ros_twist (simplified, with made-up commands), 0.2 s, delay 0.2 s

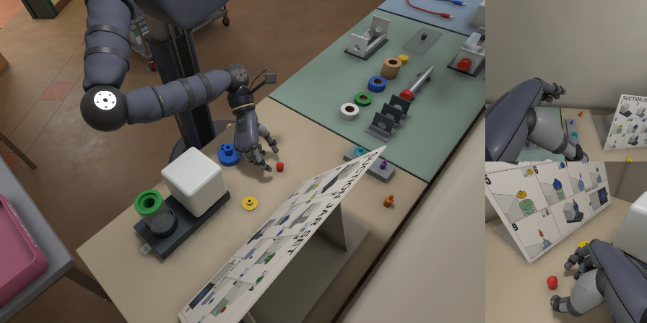R 511 -231 42, 52 19 -83, 34 -94 0, 32, tips 15 14 124, 15 77 125, 6 43 74, -10 40 66, -21 39 60. L 606 97 376, 4 -81 -59, -100 -8 4, 96, tips 15 12 123, 21 -106 124, 4 -106 125, -13 -107 122, -28 -104 102. Camera 808 -628 683, -44 43 -79, 77 63 -9

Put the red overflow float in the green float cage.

right_twist: {linear: {x: 0.026, y: 0.013, z: -0.026}, angular: {x: 0.00, y: 0.00, z: 0.00}}
right_gripper: {position: 0.023}
right_thumb: {thumb_x: 0.000, thumb_y: -0.014, thumb_z: 0.000}
right_index: {index_x: 0.000, index_y: -0.022, index_z: -0.002}
right_middle: {middle_x: 0.000, middle_y: 0.000, middle_z: 0.000}
right_ring: {ring_x: 0.000, ring_y: 0.000, ring_z: 0.000}
right_little: {little_x: 0.000, little_y: 0.000, little_z: 0.000}
left_twist: {linear: {x: 0.000, y: 0.000, z: 0.000}, angular: {x: 0.00, y: 0.00, z: 0.00}}
left_gripper: {position: 0.096}
left_thumb: {thumb_x: 0.000, thumb_y: 0.000, thumb_z: 0.000}
left_index: {index_x: 0.000, index_y: 0.000, index_z: 0.000}
left_middle: {middle_x: 0.000, middle_y: 0.000, middle_z: 0.000}
left_ring: {ring_x: 0.000, ring_y: 0.000, ring_z: 0.000}
left_little: {little_x: 0.000, little_y: 0.000, little_z: 0.000}
